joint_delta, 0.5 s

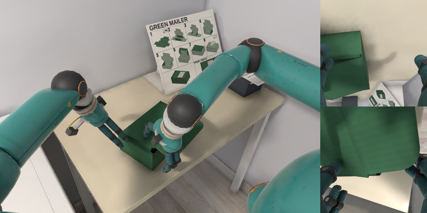R joints 114 35 -77 115 -112 94 106, 456 31 84, 40 -1 -92, -92 3 -40, 96, tips 0 -57 146, 12 56 147, -12 56 147. L joints 106 64 -72 93 -82 64 59, 601 110 111, 20 -37 -91, 98 15 15, 125, tips 0 72 146, 12 -70 147, -12 -71 147. Torso joints 386. Base. Camera 108 308 617, 60 -49 -64, -62 -78 2

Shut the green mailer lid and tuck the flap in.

R500500500500500500500499t500500500i500500500m500500500 L621346429362382618625501t500501500i500499499m500500500
